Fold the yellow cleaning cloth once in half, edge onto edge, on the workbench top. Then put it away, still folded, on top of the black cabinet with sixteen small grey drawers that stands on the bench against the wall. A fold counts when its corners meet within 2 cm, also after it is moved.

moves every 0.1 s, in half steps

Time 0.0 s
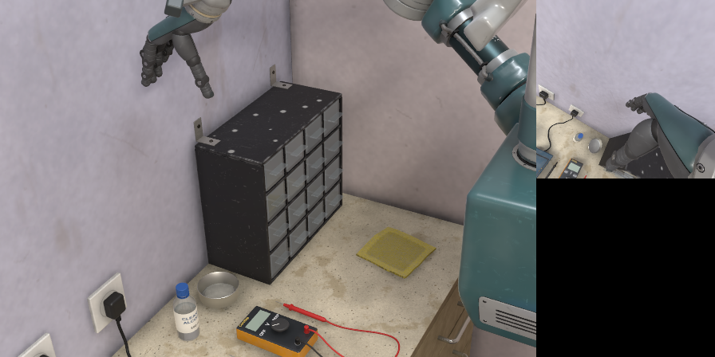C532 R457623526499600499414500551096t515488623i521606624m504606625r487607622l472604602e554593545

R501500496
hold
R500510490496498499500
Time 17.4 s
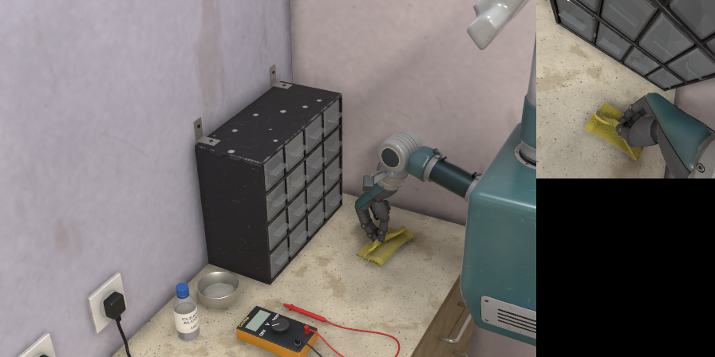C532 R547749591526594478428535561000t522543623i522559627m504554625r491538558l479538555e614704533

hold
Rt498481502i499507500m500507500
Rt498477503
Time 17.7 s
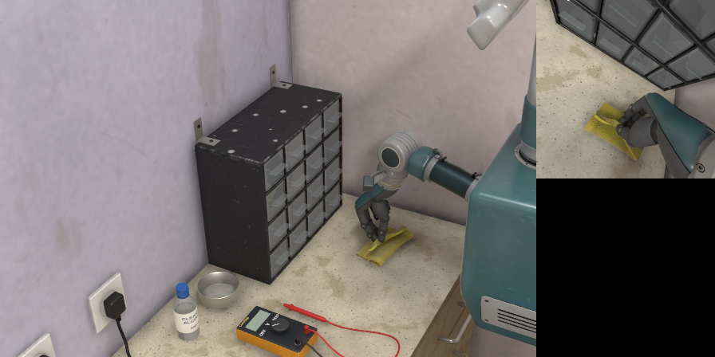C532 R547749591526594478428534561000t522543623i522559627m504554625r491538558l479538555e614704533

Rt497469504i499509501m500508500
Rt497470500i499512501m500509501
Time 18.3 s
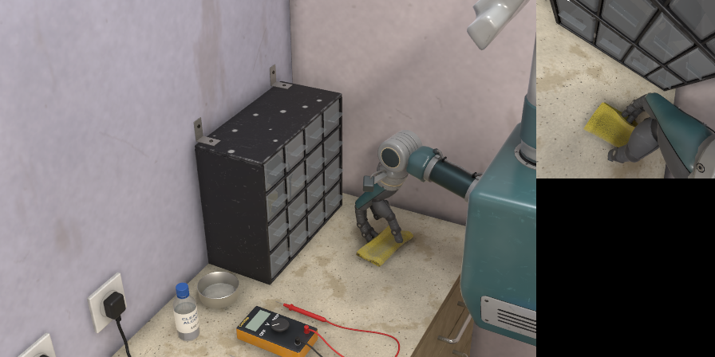C532 R547749591526594478428534561062t517500625i520580627m504573626r491538558l479538555e614704533

Ri501511499m500511500
Ri501511499m500512500
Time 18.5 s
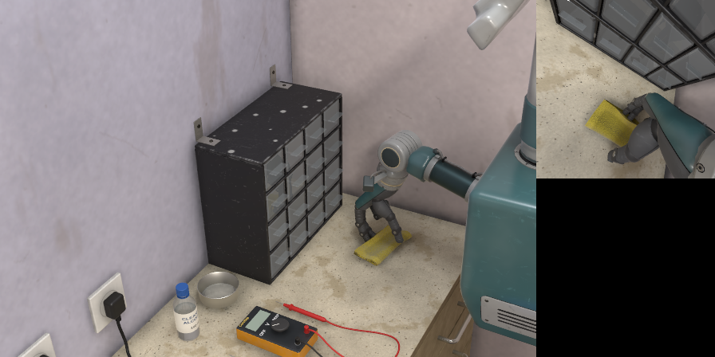C532 R547749591526594478428534561070t517499625i520586627m504581626r491538558l479538555e614704533

Rm500511500
Ri500505499m500511499
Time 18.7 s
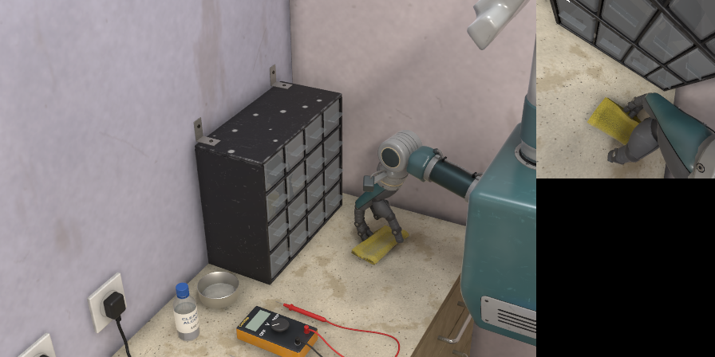C532 R547749591526594478428534561076t517499625i521592626m504588626r491538558l479538555e614704533

Rm500507499
hold
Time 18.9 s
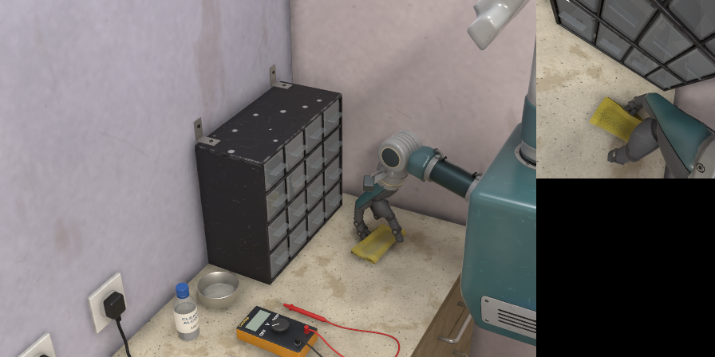C532 R547749591526594478428534561079t517499625i521593626m504593626r491538558l479538555e614704533

hold
hold
R498494499506496509500
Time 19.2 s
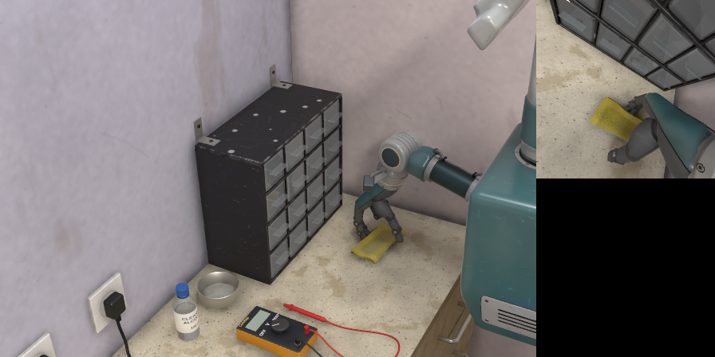C532 R547749591526594478428534561080t517499625i521594626m504593625r491538558l479538555e614704533

R497490500514494518500
R498498503520492527500
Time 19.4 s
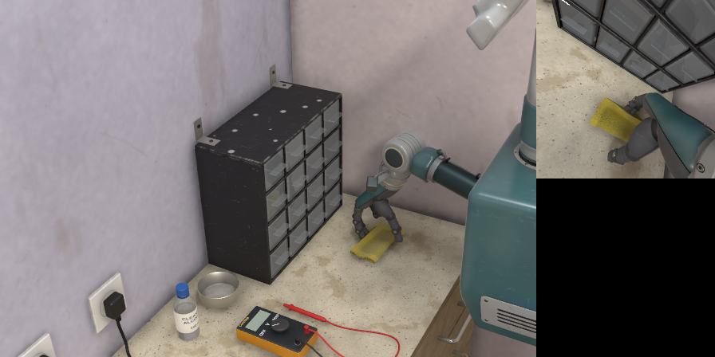C532 R546748592521596483425528560081t517499625i521594626m504594625r491538558l479538555e616704531

R495510507522492528500
R498522503521492530500
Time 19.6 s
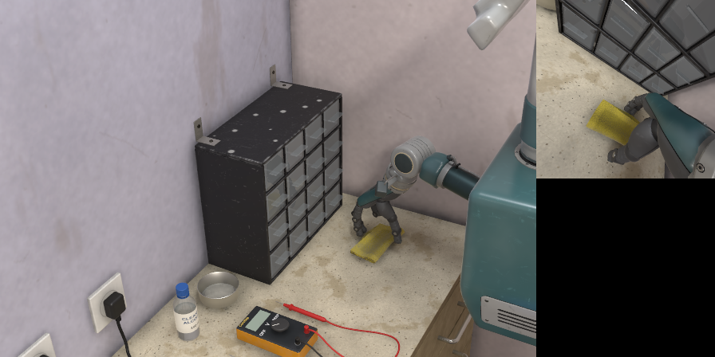C532 R546749593512599490421515560081t517499625i521594626m504594625r491538558l479538555e619706528

R502524501519494526500
R505520496513496517500
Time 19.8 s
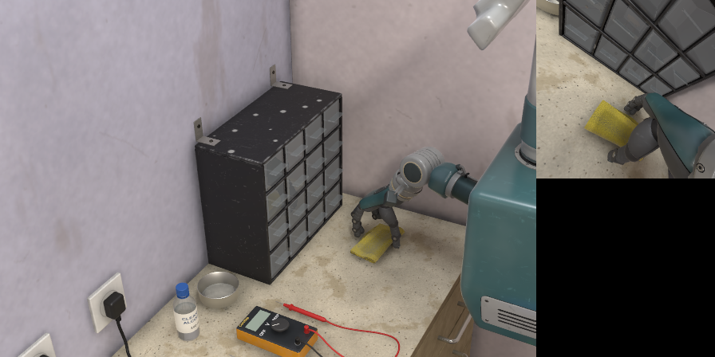C532 R545752593503600497419504559081t517499625i521594626m504594625r491538558l479538555e622707523

R502512497
R500506497
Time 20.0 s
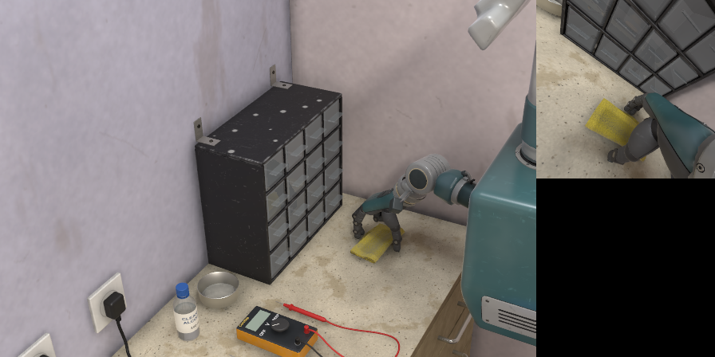C532 R546753593500600500419500558081t517499625i521594626m504594625r491538558l479538555e623708521

hold
Rm500501500
Rm500502500
Rm500503500
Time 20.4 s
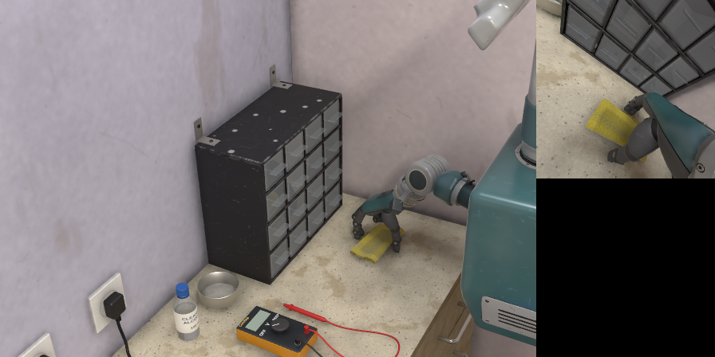C532 R545753593500600500419500558081t517499625i521594626m504594625r491538558l479538555e623708521

Rt502514500i500487501m500501500
Rt504528500i501485501
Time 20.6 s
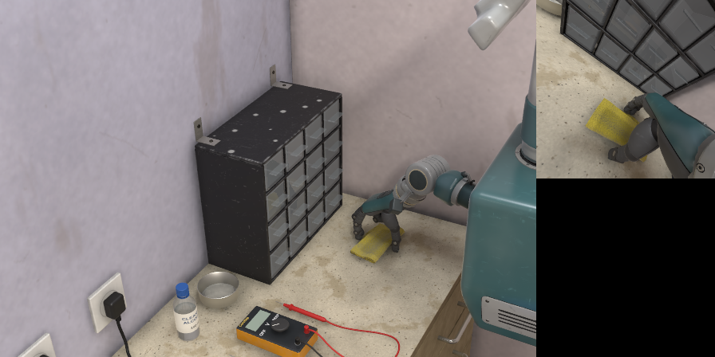C532 R545753593500600500419500558071t518506625i521589626m504595625r491538558l479538555e623708521

Rt504530500i502488501m500492500
Rt503525499i503490501m500488500
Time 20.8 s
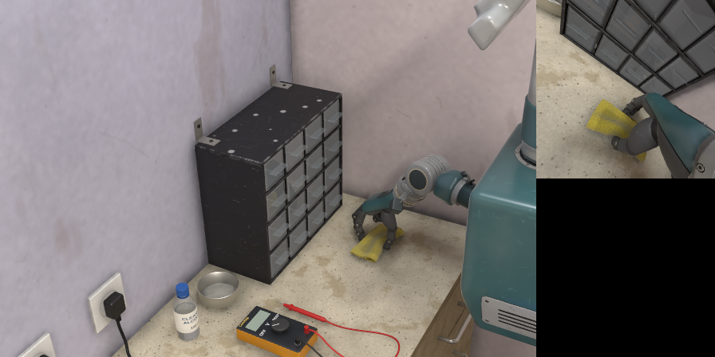C532 R545753593500600500419500558047t520525625i522582627m504591625r491538558l479538555e623708521

Rt502528494i503492501m499490501
Rt502527493m499491502
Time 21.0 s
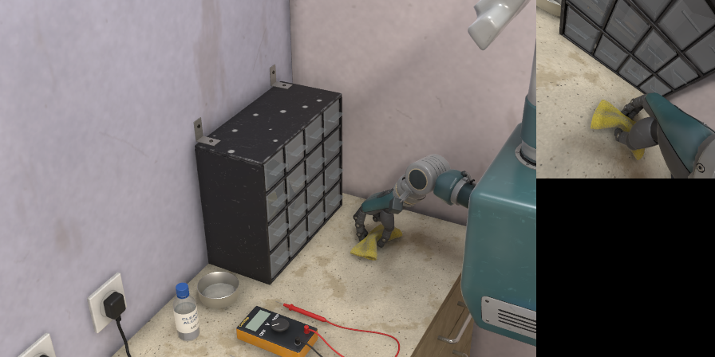C532 R545753594500600500419500558026t521540623i524579628m504584626r491538558l479538555e623708521

Rt500506499i500492501m500491501
Rt500492503i499492500m500490500
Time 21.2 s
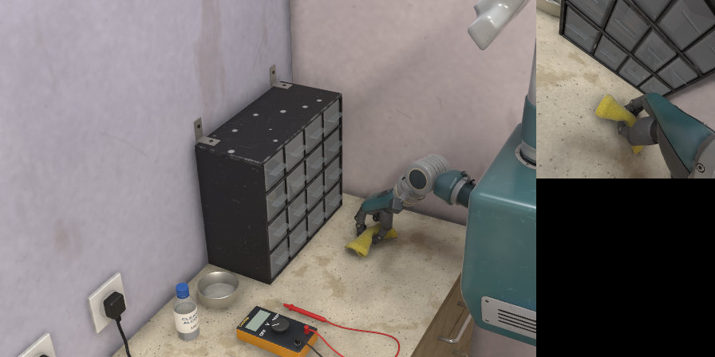C532 R545753594500600500419499558016t522547621i525577628m504578627r491538558l479538555e623708521

Rt499486504m500489499
Rm500489499
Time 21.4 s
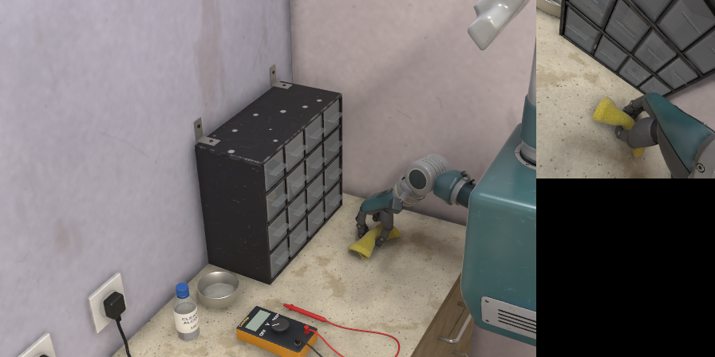C532 R545753594500600500419499558021t521537624i524574628m503571626r491538558l479538555e623708521

Rm500490499
hold
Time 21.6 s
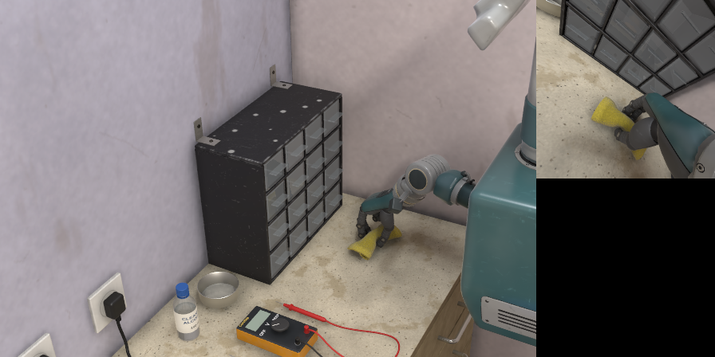C532 R545753594499600500419499558020t521535624i524574628m504565626r491538558l479538555e623708521

hold
hold
R503494495
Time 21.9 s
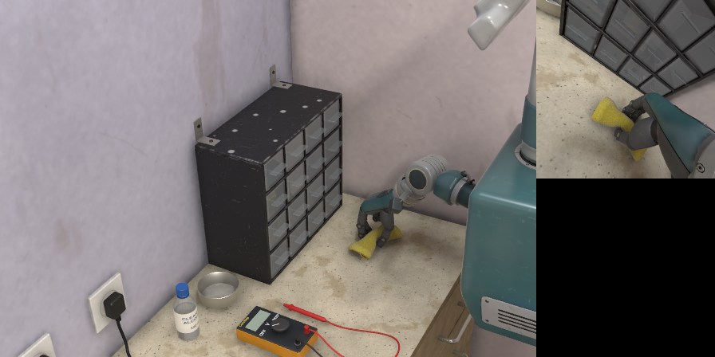C532 R545753594499600500419499558019t521535625i524574628m504564625r491538558l479538555e623708521

R503478495e499500502
R500452497i499497500
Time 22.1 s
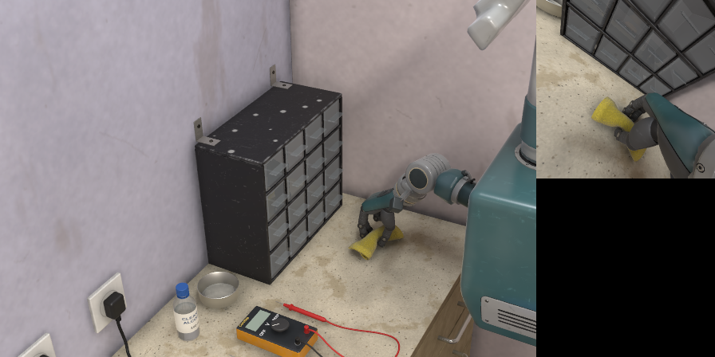C532 R546752593500600500419500558018t521535625i524572628m504564625r491538558l479538555e623708521

R497432498500498500500
R500416500
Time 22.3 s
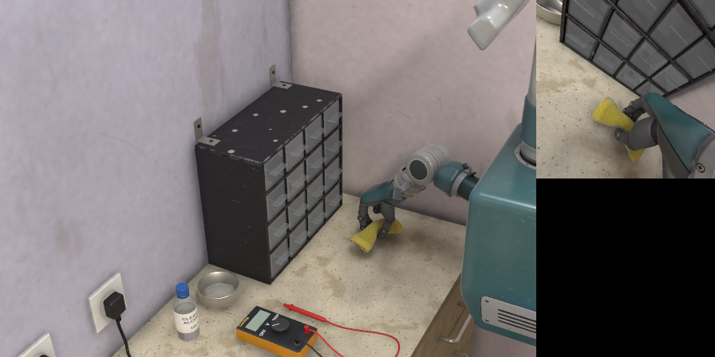C532 R545745593500600500418500558017t521535625i523570628m504563625r491538558l479538555e624707523

R501412498500496500500
R501420498
